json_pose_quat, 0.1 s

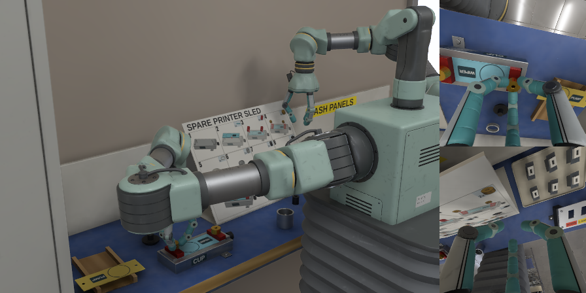R 527 -181 220, 0 0 -100, -70 -72 0, 35, tips 0 -25 146, 22 12 147, -22 13 147. L 333 403 61, -1 1 -100, -71 71 1, 18, tips 0 17 145, 14 -8 145, -15 -9 145. Base. Camera -637 947 672, 78 -54 -32, -57 -82 -1
{"right": {"position": [0.527, -0.181, 0.220], "rotation": [0.001, -0.927, 0.376, -0.001], "gripper": 0.035, "thumb": [0.000, -0.025, 0.146], "index": [0.022, 0.012, 0.147], "middle": [-0.022, 0.013, 0.147]}, "left": {"position": [0.333, 0.403, 0.061], "rotation": [0.003, 0.382, -0.924, -0.005], "gripper": 0.018, "thumb": [0.000, 0.017, 0.145], "index": [0.014, -0.008, 0.145], "middle": [-0.015, -0.009, 0.145]}, "base": [0.000, 0.000, 0.000]}

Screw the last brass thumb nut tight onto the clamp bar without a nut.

{"right": {"index": [0.022, 0.013, 0.147], "middle": [-0.021, 0.013, 0.146]}, "left": {"position": [0.333, 0.403, 0.059], "gripper": 0.003, "thumb": [0.000, 0.007, 0.141], "index": [0.001, 0.000, 0.139], "middle": [-0.003, 0.000, 0.138]}, "base": [0.000, 0.000, -0.001]}
